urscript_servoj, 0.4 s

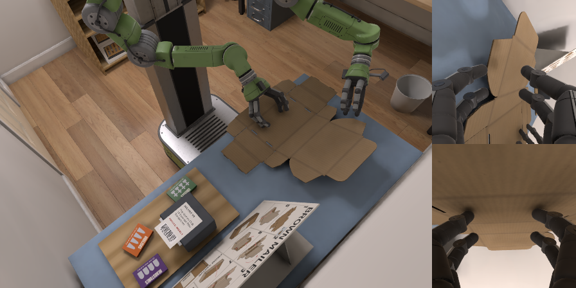R joints -41 -35 53 74 -20 -65 -19, 496 1 29, 78 1 -63, 0 100 1, 76, tips 18 -47 146, 18 45 146, -18 46 146, -18 -46 147. L joints 19 22 39 14 93 -88 89, 676 172 72, 46 -78 -43, -6 -50 86, 44, tips 18 30 147, 18 -30 146, -18 -30 147, -18 30 147. Torso joints 735. Base. Camera 903 -531 939, -44 29 -85, 67 74 -9
servoj([-0.7231, -0.6067, 0.9197, 1.2882, -0.3528, -1.1334, -0.3321]) # right
rq_move(101) # right
set_thumb([0.018, -0.047, 0.146]) # right
set_index([0.018, 0.045, 0.146]) # right
set_middle([-0.018, 0.046, 0.146]) # right
set_ring([-0.018, -0.046, 0.147]) # right
servoj([0.3391, 0.3833, 0.6764, 0.2427, 1.6282, -1.5355, 1.5451]) # left
rq_move(167) # left
set_thumb([0.018, 0.030, 0.147]) # left
set_index([0.018, -0.030, 0.146]) # left
set_middle([-0.018, -0.030, 0.147]) # left
set_ring([-0.018, 0.030, 0.147]) # left
set_torso([0.735])
set_base([0.000, 0.000, 0.0000])

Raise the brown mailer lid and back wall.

servoj([-0.7200, -0.6101, 0.9324, 1.2555, -0.3550, -1.1259, -0.3367]) # right
rq_move(99) # right
set_thumb([0.019, -0.045, 0.146]) # right
set_index([0.018, 0.048, 0.147]) # right
set_ring([-0.018, -0.046, 0.146]) # right
servoj([0.3092, 0.4413, 0.5822, 0.2478, 1.6222, -1.4867, 1.5080]) # left
rq_move(166) # left
set_torso([0.731])
set_base([0.000, 0.000, 0.0001])
